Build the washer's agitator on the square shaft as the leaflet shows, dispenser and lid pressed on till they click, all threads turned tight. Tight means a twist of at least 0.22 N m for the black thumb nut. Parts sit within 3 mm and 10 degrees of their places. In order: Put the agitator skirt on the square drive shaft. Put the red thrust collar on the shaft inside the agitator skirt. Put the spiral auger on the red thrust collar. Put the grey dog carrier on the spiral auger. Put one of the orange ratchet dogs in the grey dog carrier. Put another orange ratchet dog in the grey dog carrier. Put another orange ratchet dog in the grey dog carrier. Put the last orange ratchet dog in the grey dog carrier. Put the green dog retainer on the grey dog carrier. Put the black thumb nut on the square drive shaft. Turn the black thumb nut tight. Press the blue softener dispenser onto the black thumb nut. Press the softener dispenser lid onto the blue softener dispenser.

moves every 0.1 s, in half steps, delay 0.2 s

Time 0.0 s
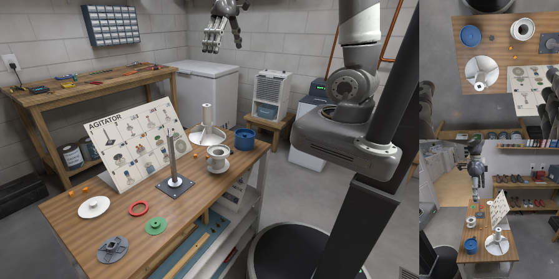C529 R515525492500600500430500428152t500408676i530590678m500590678r470590678e592452430

hold
B500500502
B500500507
B500500513
B500500520
R499500498 B500500527
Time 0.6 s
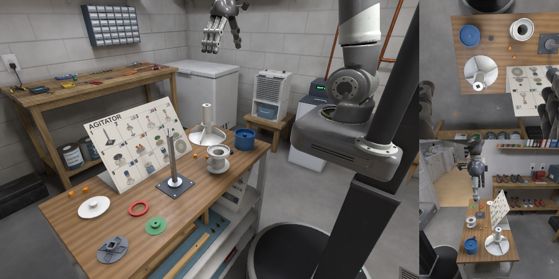C529 R514525491500600500431500427152t500408676i530590678m500590678r470590678e592452430

B500500533
B500500538
B500500544
B500500550
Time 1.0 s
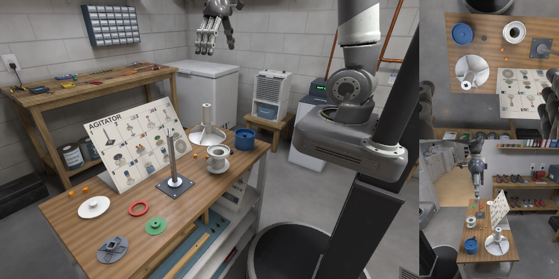C529 R507525481500600500438500422152t500408676i530590678m500590678r470590678e590452428

R499500498 B500500555
B500500559
B500500563
B500500568
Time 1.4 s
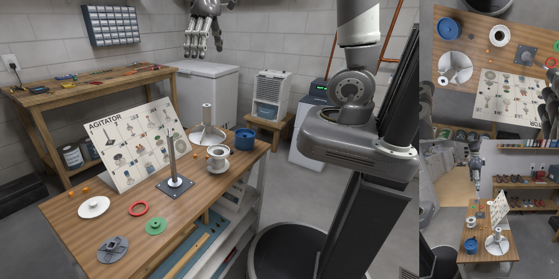C529 R496525462500600500451500413152t500408676i530590678m500590678r470590678e587452423

B500500572
B500500574
B500500577
B500500579
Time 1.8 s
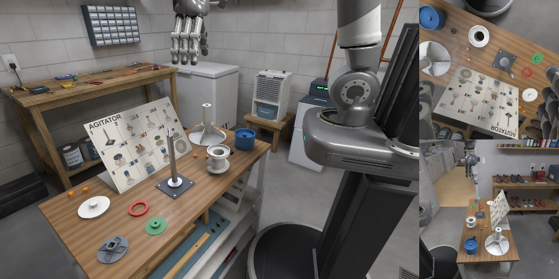C529 R486525430500600500474500403152t500408676i530590678m500590678r470590678e583452414

B500500581
B500500582
B500500582
B500500582
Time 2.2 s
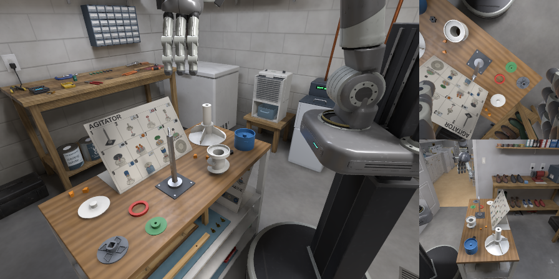C529 R483525396500600500499500400152t500408676i530590678m500590678r470590678e582452405

B500500582
B500500581
B500500580
B500500577
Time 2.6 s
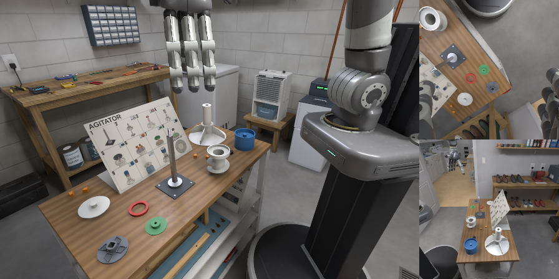C529 R489525366500600500521500402152t500408676i530590678m500590678r470590678e582452397

B500500574
B500500571
B500500568
B500500564
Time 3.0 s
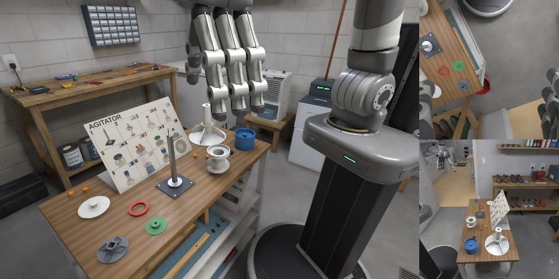C529 R501525336500600500544500410152t500408676i530590678m500590678r470590678e585452389

B500500560
B500500555
B500500550
B500500544
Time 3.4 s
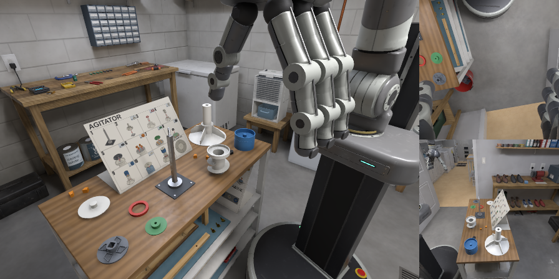C529 R517525314500600500560500420152t500408676i530590678m500590678r470590678e589452382

B500500538
B500500532
R498500501 B500500527
B500500521
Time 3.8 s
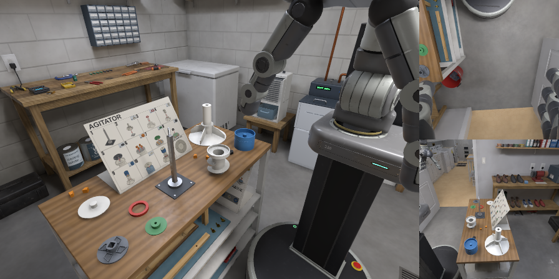C529 R531525301500600500571500430152t500408676i530590678m500590678r470590678e593452377

B500500514
R498500501 B500500507
B502500502
B510500499
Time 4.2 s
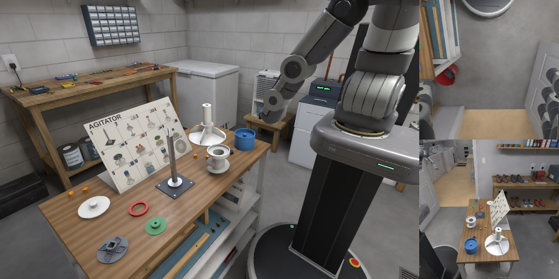C529 R536525297500600500574500433152t500408676i530590678m500590678r470590678e594452376

B520500499
B531500499
B540500500
R497500499 B548500500
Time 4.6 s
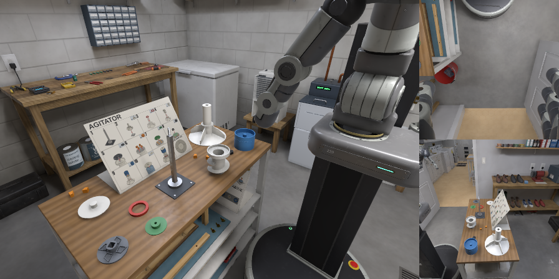C529 R532525292500600500574500433152t500408676i530590678m500590678r470590678e591452373

B554500500
B560500500
B564500500
B565500500
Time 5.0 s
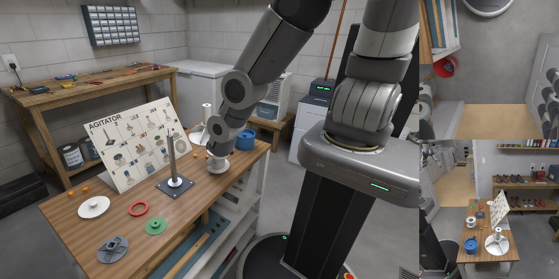C529 R514525273500600500574500433152t500408676i530590678m500590678r470590678e573452353

B565500500
B563500500
B560500500
B554500500
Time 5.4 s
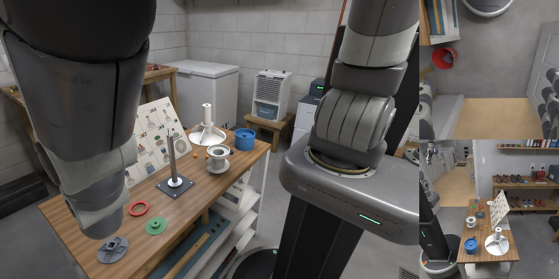C529 R494525252500600500574500433152t500408676i530590678m500590678r470590678e553452331

B548500500
B539500500
B530500500
B520500500
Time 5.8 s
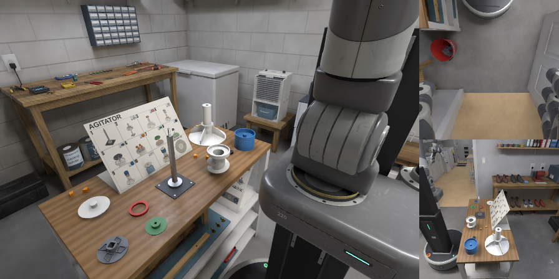C529 R480525235500600500574500433152t500408676i530590678m500590678r470590678e539452315

B510500500
B502500497
B499500490
B499500482
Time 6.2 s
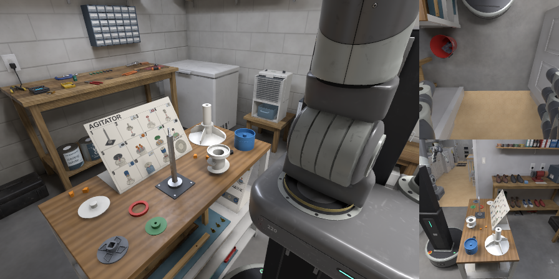C529 R476525232500600500574500433152t500408676i530590678m500590678r470590678e535452311

B500500474
B500500466
B500500458
R500500503 B500500451
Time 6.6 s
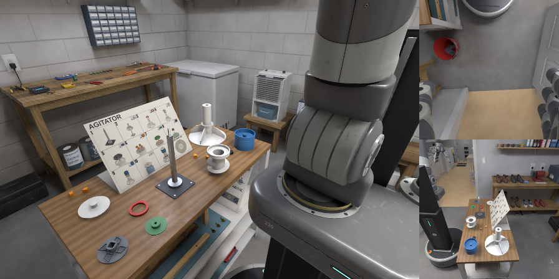C529 R468525239500600500569500427152t500408676i530590678m500590678r470590678e533452313

B500500445
R498500501 B500500440
B500500434
B500500430
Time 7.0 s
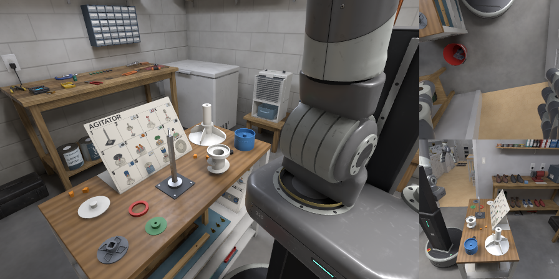C529 R455525253500600500558500418152t500408676i530590678m500590678r470590678e530452317

R499500502 B500500426
B500500423
B500500421
B500500420
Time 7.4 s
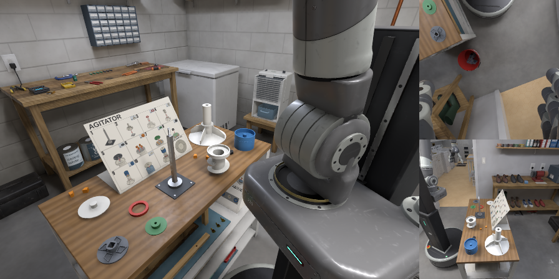C529 R438525279500600500538500407152t500408676i530590678m500590678r470590678e526452324

B500500420
B500500421
B500500422
B500500424
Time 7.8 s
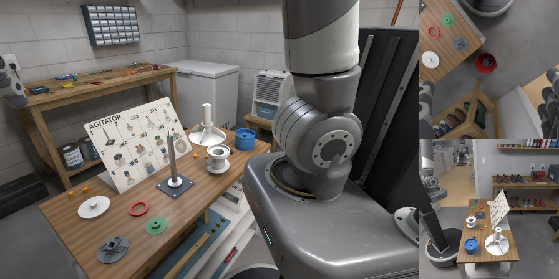C529 R426525315500600500511500401152t500408676i530590678m500590678r470590678e523452335

B500500427
B500500431
B500500436
B500500443
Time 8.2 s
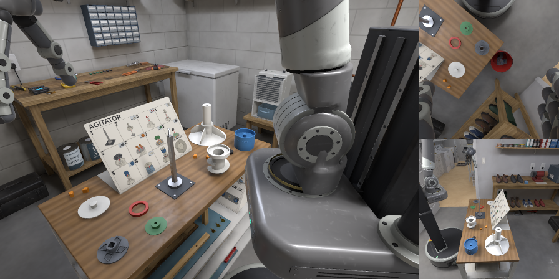C529 R424525346500600500488500401152t500408676i530590678m500590678r470590678e523452343

B500500449
B500500455
R500500498 B500500462
B500500470
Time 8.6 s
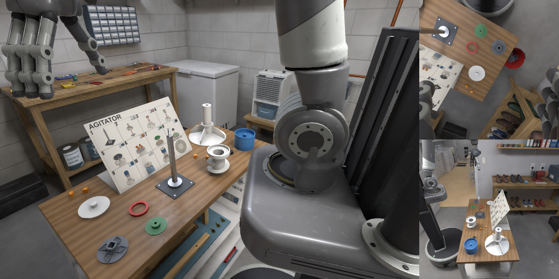C529 R427525368500600500472500404152t500408676i530590678m500590678r470590678e524452349

B500500477
B500500486
R500500498 B500500494
hold
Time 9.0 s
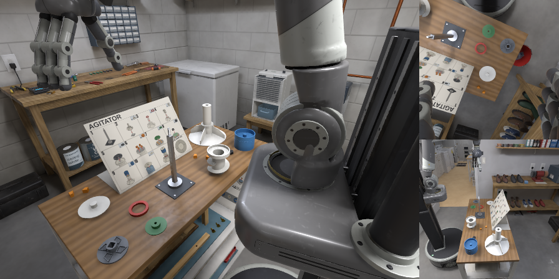C529 R430525377500600500465500406152t500408676i530590678m500590678r470590678e525452352

hold
hold
E499500
E484500
E456500
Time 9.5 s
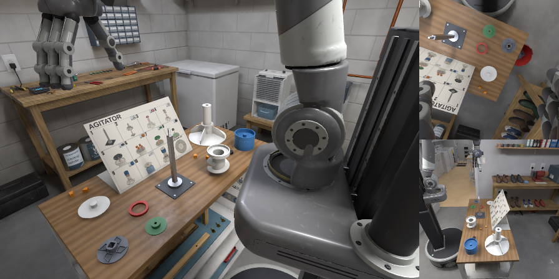C529 R430525378500600500465500406152t500408676i530590678m500590678r470590678e525452352

E422500
E394500
E379500
E382500
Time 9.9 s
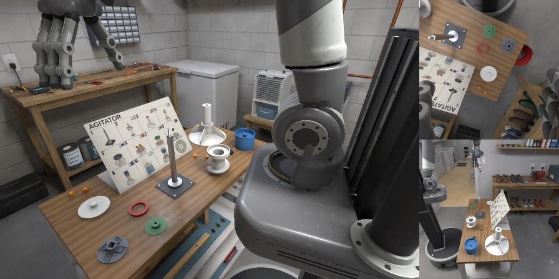C529 R430525378500600500465500406152t500408676i530590678m500590678r470590678e525452352

E401500
E434500
hold
hold
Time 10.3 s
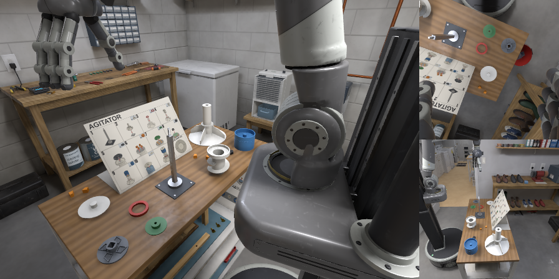C529 R430525378500600500465500406152t500408676i530590678m500590678r470590678e525452352

hold
hold
hold
hold
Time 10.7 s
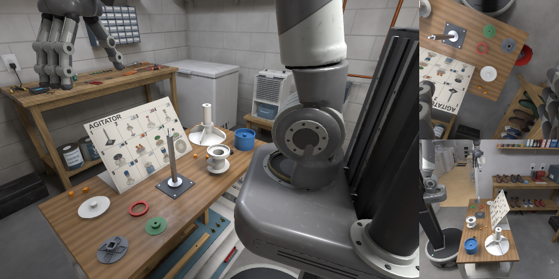C529 R430525378500600500465500406152t500408676i530590678m500590678r470590678e525452352

R512502522t500501500i500499500m500499500r500499500
R525504546t500510500i500490500m500490500r500490500
R535508567t500512500i500488500m500488500r500488500
R540512580t500510499i500489499m500489499r500489499
R543518587t500508499i500497499m500497499r500497499
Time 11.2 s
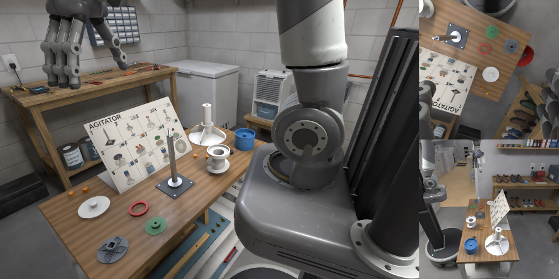C529 R434526385500600500465500406146t500414677i530583679m500583679r470583679e527451353

R545518588i500496500m500496500r500496500
R546520589t500498501i500498501m500498501r500498501
R546520589t500508502i500492501m500492501r500492501
R547520592t500502500i500500499m500500499r500500499
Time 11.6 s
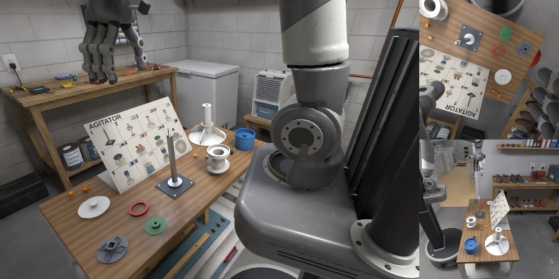C529 R442529401500600500465500406130t500423676i530576678m500576678r470576678e529451355

R548520590t500510501i500495500m500495500r500495500
R546520589t500499498i500502499m500502499r500502499
R544522588i500501500m500501500r500501500
R544522588
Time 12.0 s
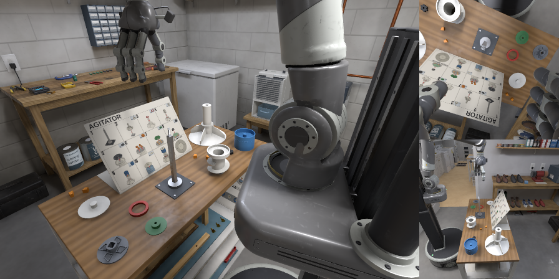C529 R454534424500600499465500406120t500428677i530571678m500571678r470571678e528452361

R546524589
R546522589t500499500
R544522585
R540522577
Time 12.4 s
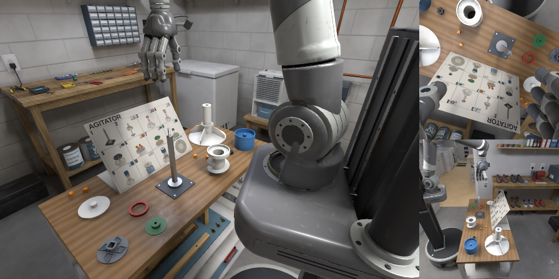C529 R463539441500600499465500406124t500425676i530573678m500573678r470573678e526454367

R533520566
R526516551
R520514535
R510508517
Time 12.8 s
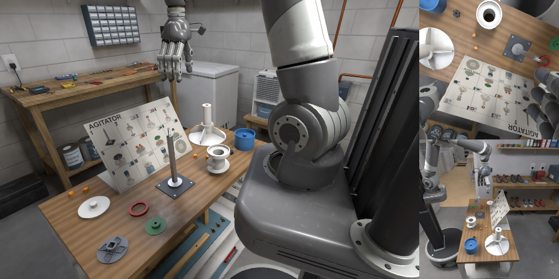C529 R473544460500600499465499406125t500424676i530573678m500573678r470573678e522458377

hold
hold
hold
R502490511500502500500t500505500i500496500m500496500r500496500
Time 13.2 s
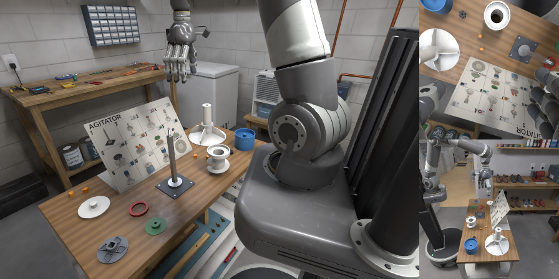C529 R475545463500600500465500406125t500424676i530573678m500573678r470573678e522459379

R507484526500506500500t500513500i500488500m500488500r500488500
R514498548500508500500i500488500m500488500r500488500
R519516566500510500500i500488500m500488500r500488500
R522530578500512500500t500505500i500488500m500488500r500488500
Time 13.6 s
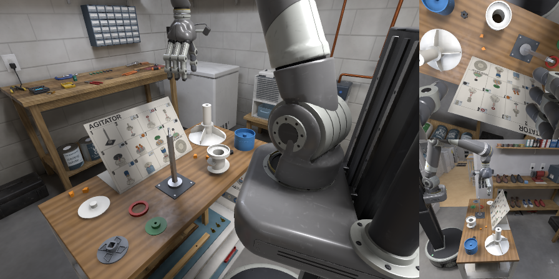C529 R476543467500600500462500407110t500432676i530565678m500565678r470565678e521460382

R524538579500514500500t500505500i500488500m500488500r500488500
R524544579500516500500t500507500i500488500m500488500r500488500
R522546578502516501500t500509500i500495500m500495500r500495500
R522550578502516501500t500510500i500495500m500495500r500495500
